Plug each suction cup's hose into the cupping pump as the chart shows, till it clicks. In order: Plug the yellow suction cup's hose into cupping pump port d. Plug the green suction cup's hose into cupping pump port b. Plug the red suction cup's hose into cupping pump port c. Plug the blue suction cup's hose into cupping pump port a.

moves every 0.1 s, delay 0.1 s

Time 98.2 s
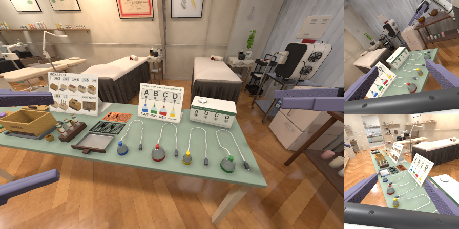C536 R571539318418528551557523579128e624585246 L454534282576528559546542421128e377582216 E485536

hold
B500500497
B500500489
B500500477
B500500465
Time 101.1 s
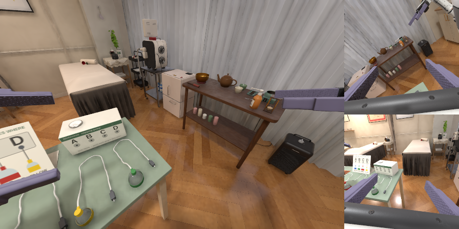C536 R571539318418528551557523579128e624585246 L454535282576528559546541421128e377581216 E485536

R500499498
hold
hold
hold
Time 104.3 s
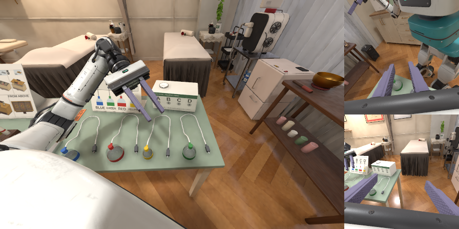C544 R613535251471528592595523523128e607582162 L488568310556552435419518445036e406573308 E526545

L497534504502508505500e500490505
L498525503502505503500e497491503
L499517502e496493501
L500509500501501501500e497496500
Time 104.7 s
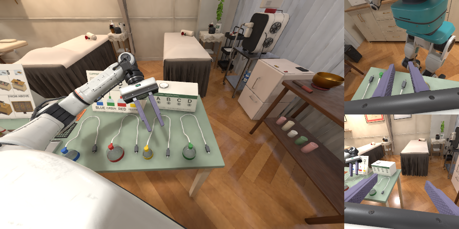C544 R613535251471528592595523523128e607582162 L487584312541557429410513459036e407569311 E526545

L500503500
hold
hold
L508510498501504502500e508497506
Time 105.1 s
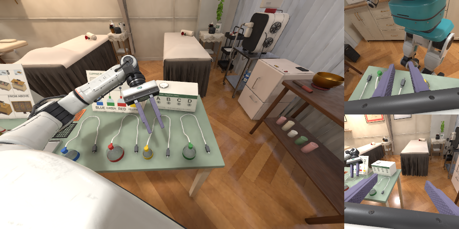C544 R613535251471528592595523523128e607582162 L487586312539558429409512460036e407568312 E526545

L516522497503509504500e520495513
L519530497505516507500e535492520
L518535498507522508500e544489522
L513534499508521507500e539487518
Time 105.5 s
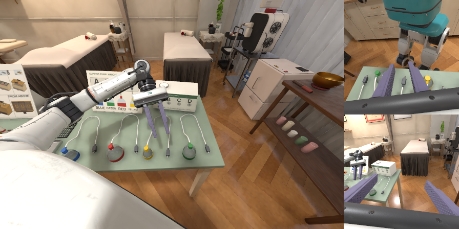C544 R614535251471528592595523523128e607582162 L492594311525563426404508474036e416566317 E526545

L507529499507516506500e528489511
L503523499506510504500e517490507
L502517500504506501500e508491504
L500509501e502495502
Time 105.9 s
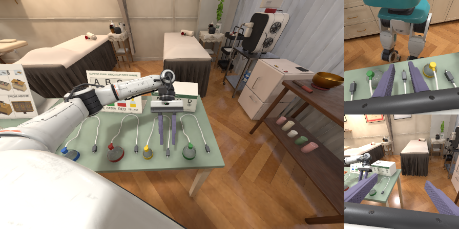C544 R613535251471528592595523523128e607582162 L496608311500571429400500500036e430561323 E526545

hold
hold
hold
hold
